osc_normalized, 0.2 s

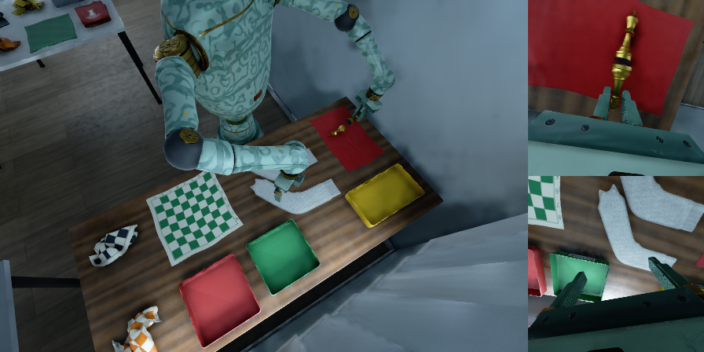R 458 -265 218, 0 0 -100, 0 100 0, 110. L 527 301 67, -11 -25 -96, -90 43 -1, 20. Base. Camera 575 -579 1005, -24 34 -91, 83 56 0

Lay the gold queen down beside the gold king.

[0.000, 0.000, 0.000, 0.000, 0.000, 0.000, -1.00, -0.003, -0.005, -0.083, 0.000, 0.000, 0.000, 0.78, 0.000, 0.000, 0.000]
